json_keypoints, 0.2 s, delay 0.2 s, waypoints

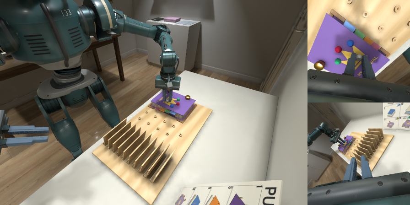R 415 -164 236, 26 87 -42, 80 -43 -41, 12. L 385 322 73, 1 1 -100, -83 -56 -1, 17. Base. Camera 777 -105 522, -59 50 -63, 66 75 -2
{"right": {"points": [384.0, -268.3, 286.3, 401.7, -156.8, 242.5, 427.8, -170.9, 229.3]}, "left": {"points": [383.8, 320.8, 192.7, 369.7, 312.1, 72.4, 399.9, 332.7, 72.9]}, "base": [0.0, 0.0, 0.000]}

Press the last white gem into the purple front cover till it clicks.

{"left": {"points": [384.4, 320.7, 190.7, 376.6, 316.7, 70.6, 393.0, 328.2, 70.8]}, "base": [0.1, 0.1, -0.001]}
